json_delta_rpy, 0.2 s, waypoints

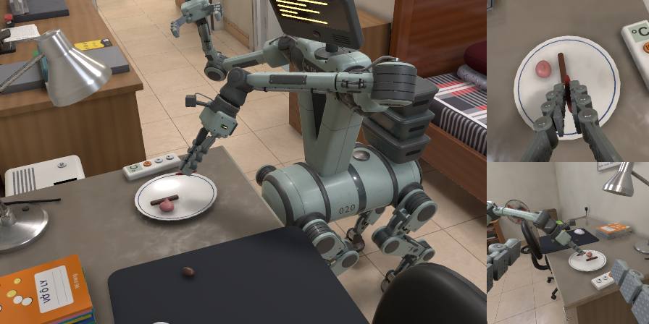R 441 -119 302, 31 95 -7, 89 -31 -33, 116. L 601 245 83, 62 1 -78, 2 -100 0, 8. Camera 852 1291 751, -30 -79 -53, -93 38 -4

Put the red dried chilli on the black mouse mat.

{"right": {"position": {"x": 0.1, "y": 0.2, "z": 0.0}}, "left": {"position": {"x": -4.6, "y": 40.2, "z": 0.1}, "rotation": {"roll": 0.0, "pitch": -0.3, "yaw": 1.9}, "grip": 0.05}}
